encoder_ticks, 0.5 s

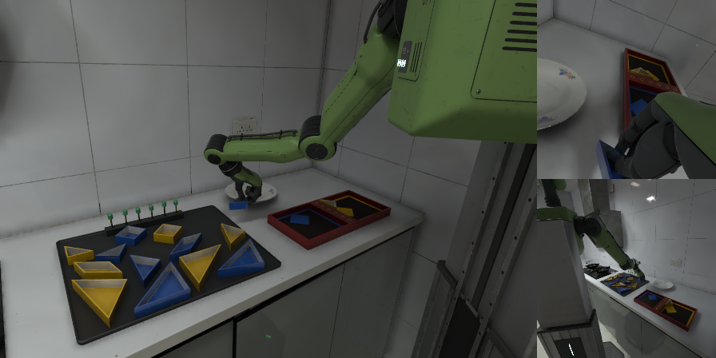R joints 17 31 60 -105 146, 373 -515 94, 8 -18 -98, -93 -36 -1, 0, tips 15 40 124, 23 54 125, 6 53 124, -10 43 56. Torso joints 880. Base. Camera 303 462 550, 0 -93 -36, -100 -2 6
2247,2397,2728,851,3709,0,15,40,124,23,54,125,6,53,124,-10,43,56,880,0,0,2048

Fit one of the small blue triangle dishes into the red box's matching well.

2262,2396,2700,828,3763,0,15,51,120,22,50,123,5,47,121,-10,42,56,880,0,0,2048
